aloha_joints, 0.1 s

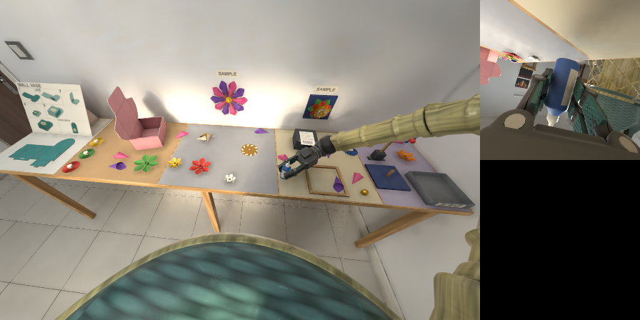R joints 114 28 28 98 15 -68 42, 617 -70 864, -58 73 -36, -78 -62 -2, 36. Torso joints 603. Base. Camera 127 19 1449, 64 16 -75, 25 -97 0
[1.984, 0.492, 0.483, 1.719, 0.269, -1.185, 0.726, 0.32, 0.603, 0.000, 0.000, 0.000]

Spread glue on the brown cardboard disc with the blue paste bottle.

[1.985, 0.488, 0.479, 1.719, 0.267, -1.180, 0.729, 0.28, 0.603, 0.000, 0.000, 0.000]
